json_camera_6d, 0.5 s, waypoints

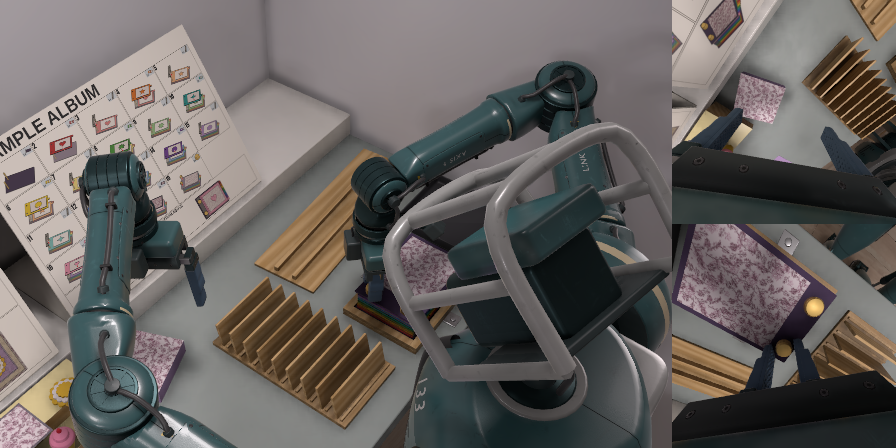R 57 94 1282, -1 71 71, 16 70 -70, 28. L -247 99 1155, 12 74 66, 99 0 -17, 110. Base. Camera 1037, 0 -71 -70
{"right": {"position": [0.057, 0.094, 1.282], "rotation": [0.988, -0.102, 0.117, 0.155, 0.699, -0.698], "gripper": 0.028}, "left": {"position": [-0.247, 0.099, 1.155], "rotation": [0.126, -0.668, 0.734, 0.985, -0.003, -0.172], "gripper": 0.110}, "base": [0.000, 0.000, 0.000]}

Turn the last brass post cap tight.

{"right": {"position": [0.057, 0.094, 1.282], "rotation": [0.348, -0.660, 0.666, 0.937, 0.254, -0.238], "gripper": 0.028}, "left": {"position": [-0.247, 0.099, 1.155], "rotation": [0.126, -0.668, 0.733, 0.985, -0.003, -0.172], "gripper": 0.110}, "base": [0.000, 0.000, 0.000]}
